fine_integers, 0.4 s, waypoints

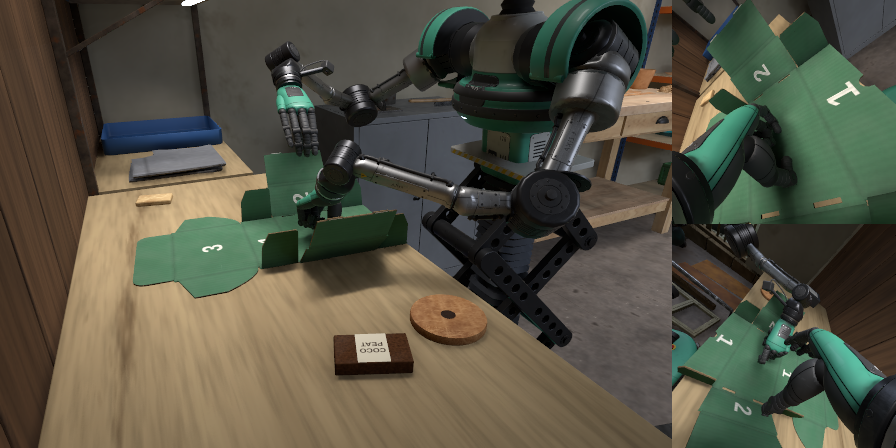R 475 -92 1006, 0 14 -99, 5 99 13, 96, tips 16 -11 123, 21 105 124, 4 102 125, -12 100 123, -28 99 105. L 474 35 838, 1 0 -100, -11 99 0, 25, tips 15 -19 106, 17 -73 106, 6 -44 73, -10 -40 65, -21 -40 58. Base. Camera 740 833 1241, -31 -86 -40, -94 34 -1
47480,-9227,100565,-791,-31262,-2124,9600,1566,-1131,12323,2090,10498,12430,401,10230,12488,-1185,10000,12308,-2788,9944,10496,47441,3499,83779,-1798,31299,52,2463,1474,-1894,10605,1663,-7348,10622,621,-4366,7277,-950,-4020,6453,-2088,-3956,5822,0,0,0

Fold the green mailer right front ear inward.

47276,-9337,100345,-787,-31342,-2059,9600,1528,-642,12328,2107,10094,12442,410,10248,12491,-1213,10366,12157,-2760,9944,10438,47317,3791,83101,-1723,31420,65,2623,1623,-1824,10646,1597,-7532,10771,622,-4367,7289,-958,-4005,6382,-2061,-3959,5833,1,2,0
